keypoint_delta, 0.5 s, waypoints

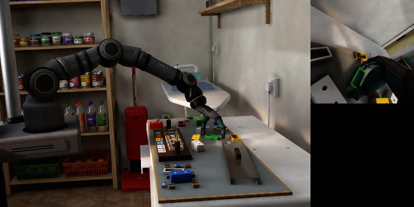R 200 373 1322, 0 100 1, 75 0 -66, 70, tips 13 -2 104, 20 80 106, 5 80 105. Base. Camera 399, -1 18 98, 100 4 0

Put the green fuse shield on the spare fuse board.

R500505500496500503503500497t500500500i500500500m500501500
